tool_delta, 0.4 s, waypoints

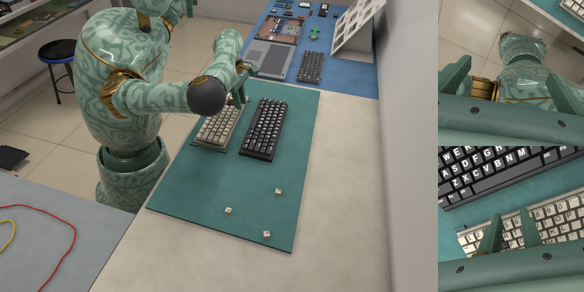R 75 617 830, 24 97 -11, -46 1 -89, 26. L -96 404 1122, 0 100 0, -7 0 -100, 110. Base. Camera 697, 0 70 71, 100 0 0

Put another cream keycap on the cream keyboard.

R582628521489501537500 L500500500500500500500
